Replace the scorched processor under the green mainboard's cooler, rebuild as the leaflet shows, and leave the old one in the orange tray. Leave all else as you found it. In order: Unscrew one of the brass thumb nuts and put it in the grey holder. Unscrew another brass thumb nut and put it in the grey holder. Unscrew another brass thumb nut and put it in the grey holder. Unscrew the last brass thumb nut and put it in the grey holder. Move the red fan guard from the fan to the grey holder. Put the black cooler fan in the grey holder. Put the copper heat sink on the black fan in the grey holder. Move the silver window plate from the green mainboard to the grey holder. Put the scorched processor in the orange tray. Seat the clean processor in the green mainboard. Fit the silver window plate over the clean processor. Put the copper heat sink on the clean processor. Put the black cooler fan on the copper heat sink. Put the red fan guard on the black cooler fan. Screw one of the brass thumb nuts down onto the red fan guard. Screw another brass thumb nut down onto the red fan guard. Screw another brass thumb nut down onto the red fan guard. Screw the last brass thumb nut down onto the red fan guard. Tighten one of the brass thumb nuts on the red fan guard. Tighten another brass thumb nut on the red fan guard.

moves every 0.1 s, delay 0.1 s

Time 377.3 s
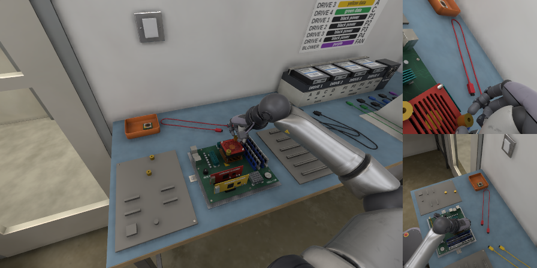C542 R532602360500600500450500587011t515523590i514556592m505537562r492534555e594581290 E470542

R499499500500493500500
R499499500500498500500
hold
hold
R499501499t500503500i501496500
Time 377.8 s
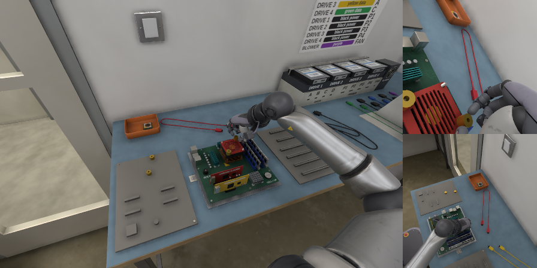C542 R532601360500600500442500581011t515523590i514556592m505537562r492534555e594581289 E470542

Rt500505500i501495500
Ri501495500
R500500499500501500500i500495500
Rt499497500i500495500
